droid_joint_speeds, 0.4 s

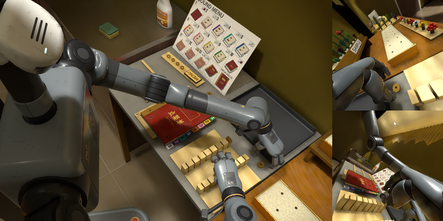R joints 30 47 -59 90 -35 40 76, 477 21 171, 4 64 -77, 5 77 64, 12, tips 17 33 123, 25 61 125, 6 61 124, -14 61 121. L joints 45 17 -34 56 56 -54 -31, 692 75 61, 0 1 -100, -60 80 0, 45, tips 17 -16 124, 26 -78 125, 6 -77 125, -13 -40 67. Torso joints 799. Base. Camera 261 -396 1042, 8 61 -79, 99 -13 -1

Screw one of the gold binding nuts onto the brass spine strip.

[0.00, 0.00, 0.00, 0.00, 0.00, 0.00, 0.00, 0.88, 0.000, 0.000, 0.000, 0.000, 0.000, 0.000, 0.000, 0.000, 0.000, 0.000, 0.000, 0.000, 0.01, -0.02, 0.00, -0.08, 0.03, 0.04, -0.06, 0.57, 0.000, -0.003, -0.001, 0.000, 0.006, -0.001, 0.000, 0.006, -0.001, 0.000, 0.000, 0.000, 0.000, 0.000, 0.000, 0.000]
